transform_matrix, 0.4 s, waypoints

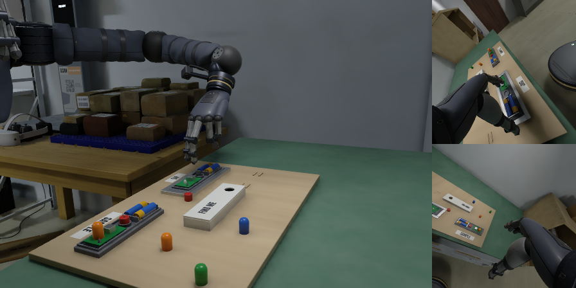R 446 -63 297, 0 0 -100, 100 0 0, 96, tips 15 -12 123, 21 106 124, 4 106 125, -13 107 122, -28 104 102. L 520 331 70, 0 0 -100, -13 99 0, 96, tips 15 12 123, 24 -106 124, 6 -106 126, -10 -40 66, -21 -39 59. Camera 999 -323 286, -55 80 -24, 83 56 -3
right matrix: 0.001 1.000 -0.001 0.446 1.000 -0.001 0.000 -0.063 0.000 -0.001 -1.000 0.297; gripper: 0.096; thumb: 0.015 -0.012 0.123; index: 0.021 0.106 0.124; middle: 0.004 0.106 0.125; ring: -0.013 0.107 0.122; little: -0.028 0.104 0.102
left matrix: -0.991 -0.130 0.003 0.520 -0.130 0.991 0.005 0.331 -0.003 0.004 -1.000 0.070; gripper: 0.096; thumb: 0.015 0.012 0.123; index: 0.024 -0.106 0.124; middle: 0.006 -0.106 0.126; ring: -0.010 -0.040 0.066; little: -0.021 -0.039 0.059

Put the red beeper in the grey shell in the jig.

right matrix: 0.001 1.000 0.000 0.446 1.000 -0.001 0.000 -0.063 0.000 0.000 -1.000 0.297
left matrix: -0.999 0.051 0.003 0.534 0.051 0.999 0.003 0.298 -0.002 0.003 -1.000 0.084; gripper: 0.073; thumb: 0.015 -0.004 0.124; index: 0.024 -0.089 0.126; middle: 0.006 -0.094 0.126; little: -0.022 -0.040 0.058
